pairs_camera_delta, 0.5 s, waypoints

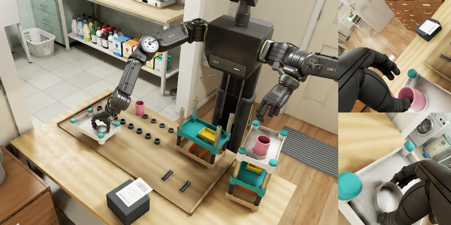R -310 74 1334, -6 79 61, -94 -24 23, 49, tips 13 9 105, 21 69 105, 5 70 105, -8 34 48, -18 35 43. L 324 10 968, -6 79 60, 77 -35 53, 40, tips 13 -13 104, 20 -65 105, 5 -66 106, -9 -34 56, -18 -33 50. Base. Camera 1796, 6 -79 -61

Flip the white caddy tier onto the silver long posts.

R: position x=+51 y=-56 z=-48 rotation rx=+1.7 ry=-14.9 rz=-11.7 grip=-15 thumb thumb_x=+3 thumb_y=+31 thumb_z=-8 index index_x=-2 index_y=-16 index_z=-2 middle middle_x=+0 middle_y=-16 middle_z=-4 ring ring_x=+0 ring_y=+1 ring_z=-1 little little_x=+0 little_y=-1 little_z=+0 | L: position x=+1 y=+0 z=+0 rotation rx=-0.1 ry=+0.0 rz=+0.0 thumb thumb_x=+0 thumb_y=+1 thumb_z=+0 index index_x=+0 index_y=+0 index_z=+0 middle middle_x=+0 middle_y=+0 middle_z=+0 ring ring_x=+0 ring_y=-1 ring_z=-1 little little_x=+0 little_y=+0 little_z=+0 | base forward=+0 left=+0 turn_left=+0.0
